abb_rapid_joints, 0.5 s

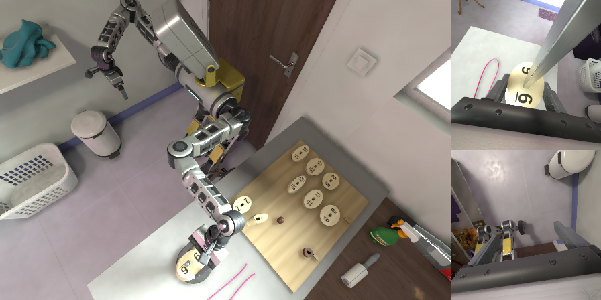R joints -11 112 19 124 -68 84 -142, 327 -332 962, 0 0 -100, 0 -100 0, 110. L joints 102 -2 80 88 123 96 -80, 516 516 1059, 71 1 -71, 2 -100 0, 64. Torso joints 327. Base. Camera 477 542 1827, -35 -30 -89, -75 66 8
T_ROB_R: MoveAbsJ [-10.6,112.2,18.9,123.8,-67.8,83.8,-141.7], vmax, fine, tool0;
T_ROB_R: g_MoveTo 110.0;
T_ROB_L: MoveAbsJ [102.2,-1.9,79.6,87.8,123.3,95.9,-80.3], vmax, fine, tool0;
T_ROB_L: g_MoveTo 63.8;
Set_torso [327.1];
Set_base [0.0,0.0,0.0];

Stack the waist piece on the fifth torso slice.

T_ROB_L: MoveAbsJ [101.2,-2.1,80.1,88.2,123.8,95.4,-80.8], vmax, fine, tool0;
T_ROB_L: g_MoveTo 79.8;
Set_base [0.2,0.0,0.0];
